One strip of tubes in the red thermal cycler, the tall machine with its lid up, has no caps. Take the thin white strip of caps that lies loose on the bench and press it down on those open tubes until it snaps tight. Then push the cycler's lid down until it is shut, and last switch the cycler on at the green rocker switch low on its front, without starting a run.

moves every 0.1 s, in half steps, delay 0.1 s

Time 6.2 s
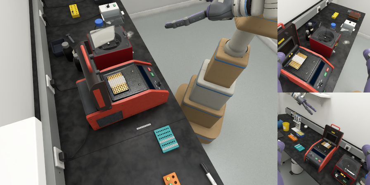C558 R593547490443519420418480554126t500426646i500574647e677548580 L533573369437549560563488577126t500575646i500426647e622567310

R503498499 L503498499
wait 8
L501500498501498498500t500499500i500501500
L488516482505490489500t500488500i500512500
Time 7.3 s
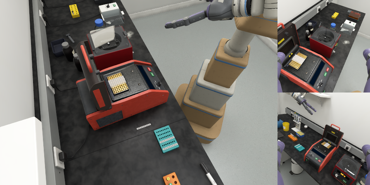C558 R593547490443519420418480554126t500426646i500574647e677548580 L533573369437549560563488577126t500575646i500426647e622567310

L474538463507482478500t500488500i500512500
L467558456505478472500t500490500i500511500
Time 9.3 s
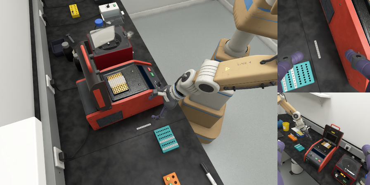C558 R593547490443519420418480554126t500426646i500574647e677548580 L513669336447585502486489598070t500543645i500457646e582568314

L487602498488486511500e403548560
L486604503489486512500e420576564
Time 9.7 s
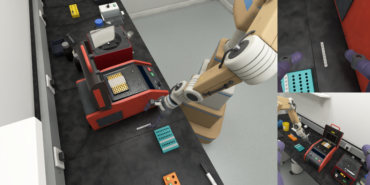C558 R593547490443520420418480554126t500426646i500574647e677548580 L509692335442581489477496597070t500544645i500457646e565582327

L492598509488488518500
L496562509491494513500
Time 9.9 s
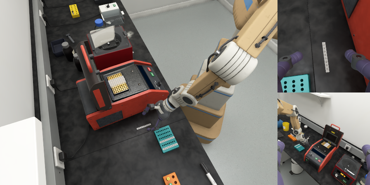C558 R593547490443520420418480554126t500426646i500574647e677548580 L508700335438577484474499596070t500544645i500457646e563587330

L500520507
hold
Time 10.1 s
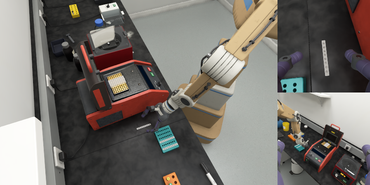C558 R593547490443519420418480554126t500426646i500574647e677548580 L508705335436574481472500596070t500544645i500457646e562597337

hold
hold
hold
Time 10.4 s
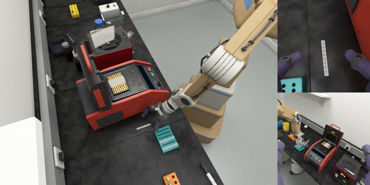C558 R593547490443519420418480554126t500426646i500574647e677548580 L508705335436574481472500596070t500544645i500457646e562597337

L502494501
hold
L502494501
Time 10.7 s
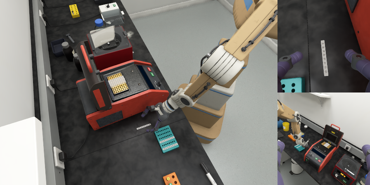C558 R593547490443519420418480554126t500426646i500574647e677548580 L507705336436574481472500596070t500544645i500457646e562597337

R504498501
hold
hold
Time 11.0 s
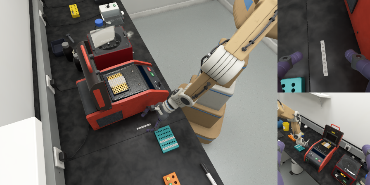C558 R593547490443519420418480554126t500426646i500574647e677548580 L507705336436574481472500596070t500544645i500457646e562596337

L500502500t500494494i500512485
L500508500500502500500t500489489
L500510500t500488486i500510488
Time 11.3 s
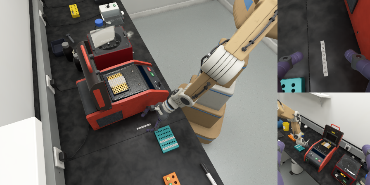C558 R593547490443519420418480554126t500426646i500574647e677548580 L507706336436574481472500596057t500539642i500465638e562597338

L498510499500504500500t500492491i500509496
L498510499502504501500i500510499
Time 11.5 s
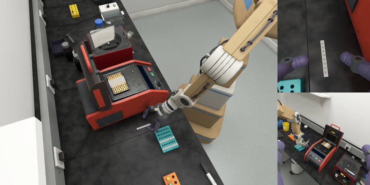C558 R593547490443519420418480554126t500426646i500574647e677548580 L507707336436574482473500596044t500531632i500470631e562599339

L498508499500504500500t500498499i500511500
L500510500500504500500t500496500i500505500
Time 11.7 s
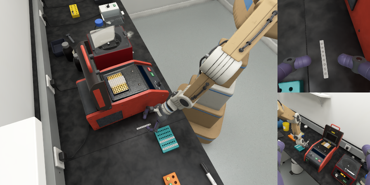C558 R593547490443519420418480554126t500426646i500574647e677548580 L506708335435574483474500597037t500529631i500475631e562600339

L498510499t500494500i500504500
L498510499500502500500t500493500
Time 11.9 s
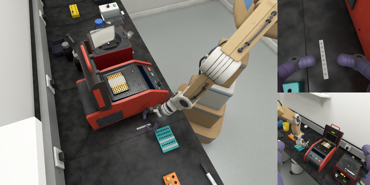C558 R593547490443519420418480554126t500426646i500574647e677548580 L506709336435574484476500597031t500528630i500480631e562601340

L497508501500504500500
L498510499t500496500
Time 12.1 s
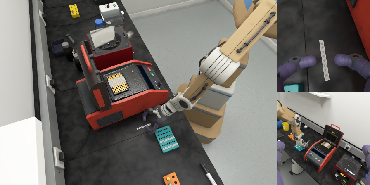C558 R593547490443519420418480554126t500426646i500574647e677548580 L506711335435574484476500597025t500523630i500482631e563602341

L499510497500504500500t500499500
L498510499t500499499i500504498
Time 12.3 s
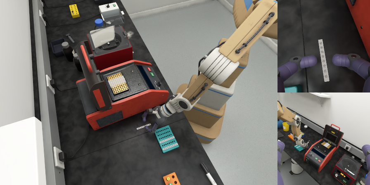C558 R593547490443519420418480554126t500426646i500574647e677548580 L505713335435574485478500598021t500520630i500482631e563605343

L498508499500504500500t500498500i500500499
L498508499i500499500
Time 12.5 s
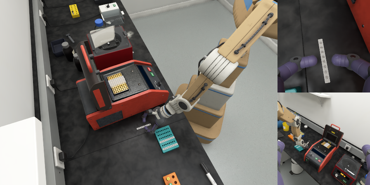C558 R593547490443519420418480554126t500426646i500574647e677548580 L505713335435575486479500598020t500520630i500483630e564605343

L498508499500504500500t500499500
L500504500
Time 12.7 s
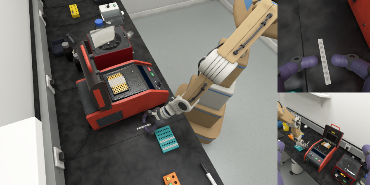C558 R593547490443519420418480554126t500426646i500574647e677548580 L504715335435575487481500598019t500518630i500483630e564608345

hold
hold
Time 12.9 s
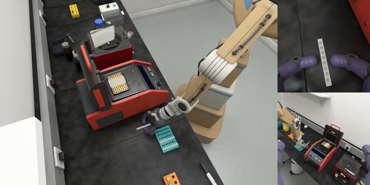C558 R593547490443519420418480554126t500426646i500574647e677548580 L504716335435575488481500598019t500518630i500482630e565608345

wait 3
L501498498
hold
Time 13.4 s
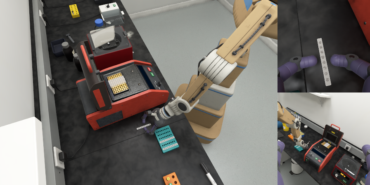C558 R593547490443519420418480554126t500426646i500574647e677548580 L504716335435575488481500598019t500518630i500482630e565608345

hold
L503496499
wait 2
L502498501499500502500
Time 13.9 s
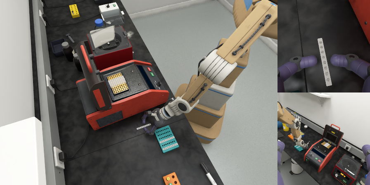C558 R593547490443519420418480554126t500426646i500574647e677548580 L504716335435575488481500598019t500518630i500482630e565608345

L502500501
L502504501
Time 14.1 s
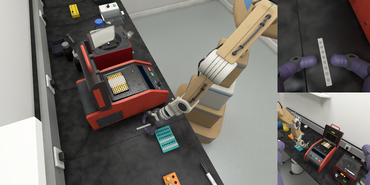C558 R593547490443519420418480554126t500426646i500574647e677548580 L504716335434574487481500598019t500518630i500482630e565609346

L500504500
L502504501
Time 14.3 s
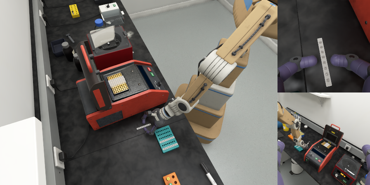C558 R593547490443519420418480554126t500426646i500574647e677548580 L504717335434574487481500598019t500518630i500482630e565610346

L503504499
L503504499
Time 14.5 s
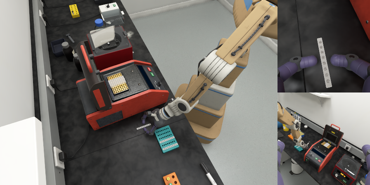C558 R593547490443519420418480554126t500426646i500574647e677548580 L504717335434574487481500598019t500518630i500482630e566611347

L503496499
hold
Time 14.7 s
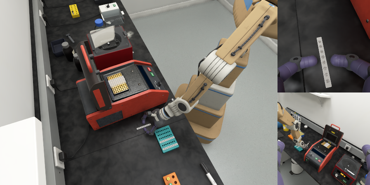C558 R593547491443519420418480554126t500426646i500574647e677548580 L504718335434574487481500598019t500518629i500482630e566611347

hold
hold
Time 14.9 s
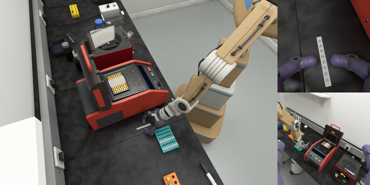C558 R593547490443519420418480554126t500426646i500574647e677548580 L504717335434574487481500598020t500518630i500482630e566611347

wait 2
Lt500495500i500505500
hold
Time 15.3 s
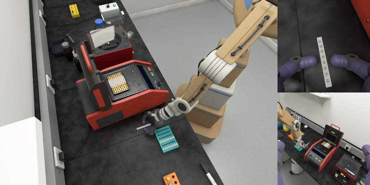C558 R593547490443519420418480554126t500426646i500574647e677548580 L504717335434574487481500598020t500518630i500482630e566611347

Lt500496500i500505500
Lt500497500i500505500
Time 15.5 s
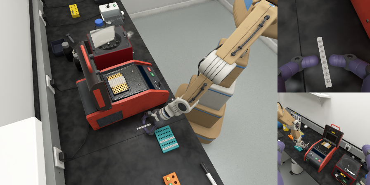C558 R593547490443519420418480554126t500426646i500574647e677548580 L504717335434574487481500598013t500515630i500485630e566611347

Lt500497500i500505500
Lt500497500i500505500
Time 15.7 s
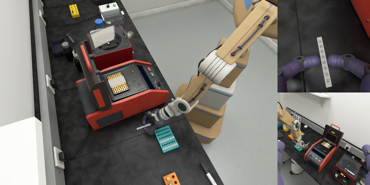C558 R593547490443519420418480554126t500426646i500574647e677548580 L504717335434574487481500598007t500513630i500489630e566611347

Lt500497500i500505500
Lt500496500i500505500
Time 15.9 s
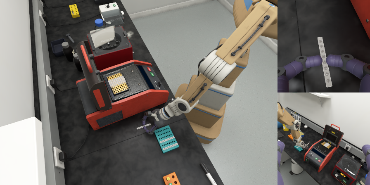C558 R593547490443519420418480554126t500426646i500574647e677548580 L504717335434574487481500598003t500511630i500491631e566611347

Lt500500499i500502498
Lt500498498i500505496
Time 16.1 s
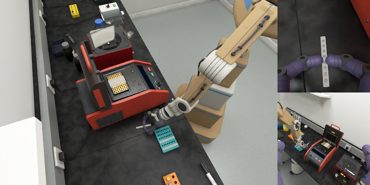C558 R593547490443519420418480554126t500426646i500574647e677548580 L504717335434574487481500598002t500511631i500492632e566610347

L503500499
Lt500496498i500506497
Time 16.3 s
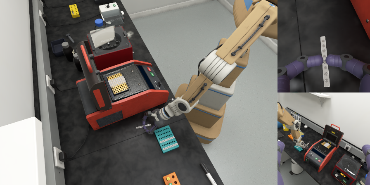C558 R593547490443519420418480554126t500426646i500574647e677548580 L504717335434574487481500598003t500511630i500492631e566611347

L503500499
hold
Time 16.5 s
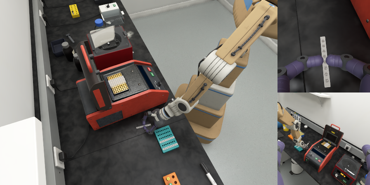C558 R593547490443519420418480554126t500426646i500574647e677548580 L504717335434574487481500598003t500511630i500492631e566611347

L503498499
hold
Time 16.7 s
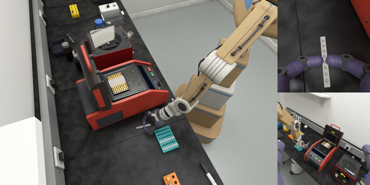C558 R593547490443519420418480554126t500426646i500574647e677548580 L504717335434574487481500598003t500511630i500492631e566611347

hold
hold
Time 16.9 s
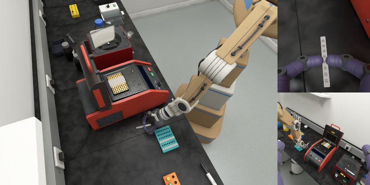C558 R593547490443519420418480554126t500426646i500574647e677548580 L504717335434574487481500598003t500511630i500492631e566611347

L503492499
L503484499
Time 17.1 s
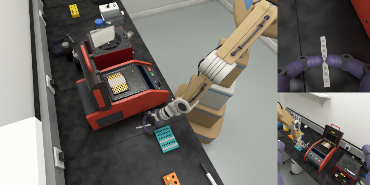C558 R593547490443519420418480554126t500426646i500574647e677548580 L504717335434574487481500598003t500511630i500492631e566610346

L501472498
L502460497502500501500t500497499i500505498
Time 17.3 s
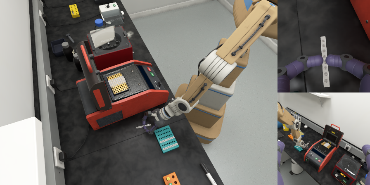C558 R593547490443519420418480554126t500426646i500574647e677548580 L504716335434574487481500598003t500511630i500492631e565608344

L505436489506498502500t500498499i500504498
L507412483509496501500e501418428
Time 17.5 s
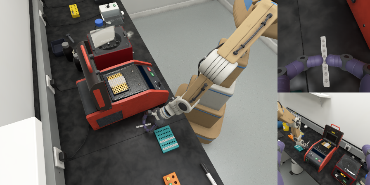C558 R593547490443519420418480554126t500426646i500574647e677548580 L504711334434574488481500598002t500511630i500492631e563601340

L507400486506496502500
L505394493503496502500t500497498
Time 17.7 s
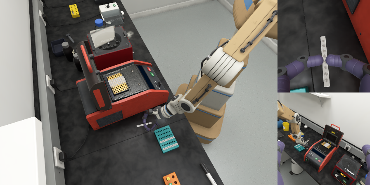C558 R593547490443519420418480554126t500426646i500574647e677548580 L505702332434574488479497598003t500511630i500492631e564592332

L504392498504494501500i500505497
L502392501504494501500t500496498i500506497
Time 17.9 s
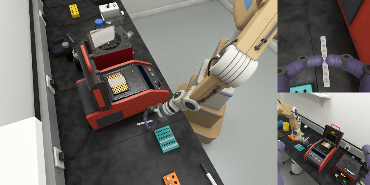C558 R593547490443519420418480554126t500426646i500574647e677548580 L505694332434574488478496597002t500511630i500492631e565587329

L498396506504494501500i500506496
L494398513506494502500
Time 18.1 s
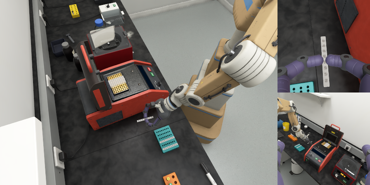C558 R593547490443519420418480554126t500426646i500574647e677548580 L505681332434574487475494597002t500511630i500492631e571575321

L485402526508496503500
L473414540508498506500
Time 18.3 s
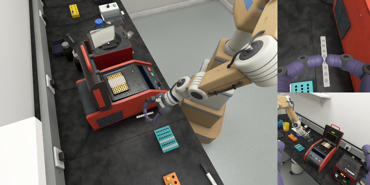C558 R593547490443519420418480554126t500426646i500574647e677548580 L504671333434574488473492596002t500511631i500492631e575570318

L460432555507498507500
L449452567507498505500
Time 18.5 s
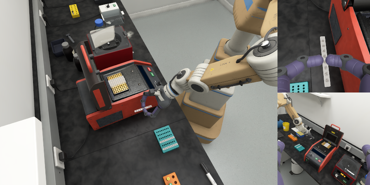C558 R593547490443519420418480554126t500426646i500574647e677548580 L501662338432573489473489596002t500511631i500492631e576568317

L444472575507498505500t500497498i500504497
L440488580508496503500i500504498
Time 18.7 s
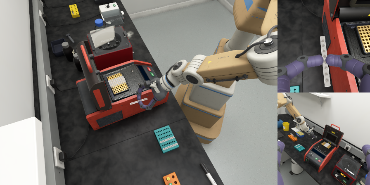C558 R593547490443519420418480554126t500426646i500574647e677548580 L495658345431572490472486595002t500511631i500492631e572570320

L441506579506496502500
L443516573504494501500e431528562
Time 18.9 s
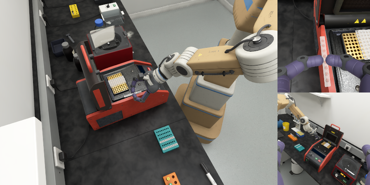C558 R593547490443519420418481554126t500426646i500574647e677548580 L488658353431571491471483594003t500511631i500492631e565573324

L454522561504494501500
L465520544
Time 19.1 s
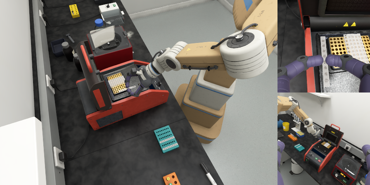C558 R593547490443519420418480554126t500426646i500574647e677548580 L484660359431572491470482594003t500511630i500492631e562575328

L474522535503496499500i500505497
L476518532
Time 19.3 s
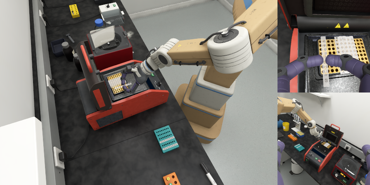C558 R593547490443519420418481554126t500426646i500574647e677548580 L479663363431572491468481593003t500511630i500492631e557577333

L486510520500496500500
L497502508
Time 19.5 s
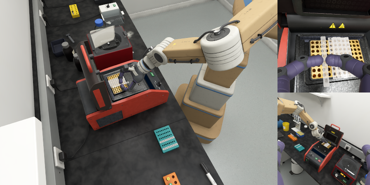C558 R593547490443519420418480554126t500426646i500574647e677548580 L476665368431572491467480592003t500511630i500492631e553580338

hold
hold
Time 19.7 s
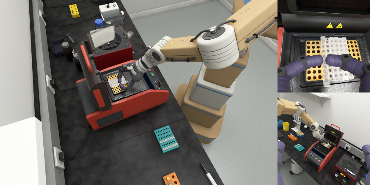C558 R593547490443519420418480554126t500426646i500574647e677548580 L476666368431572489466481592003t500511630i500492631e553580338

L498500503501500498500
L492504509502498497500
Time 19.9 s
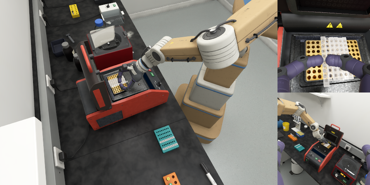C558 R593547490443519420418480554126t500426646i500574647e677548580 L476666368431572489466481592003t500511630i500492631e553580338

L489504512
L492504509
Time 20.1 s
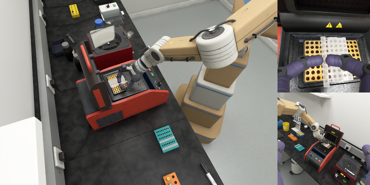C558 R593547490443519420418480554126t500426646i500574647e677548580 L474666369432573490465480592003t500511630i500492631e552581341

L499502504
L503502499
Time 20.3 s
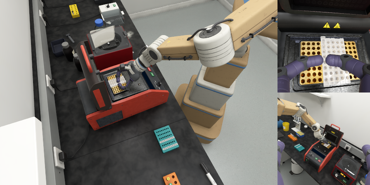C558 R593547490443519420418480554126t500426646i500574647e677548580 L473667370432573490465480592003t500511630i500492631e551581341

hold
L503498499
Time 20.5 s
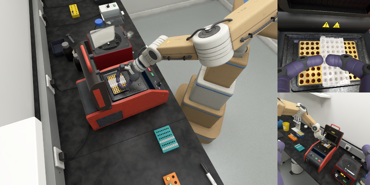C558 R593547490443519420418480554126t500426646i500574647e677548580 L473668370432573490465480591003t500511630i500492631e551581341

hold
hold
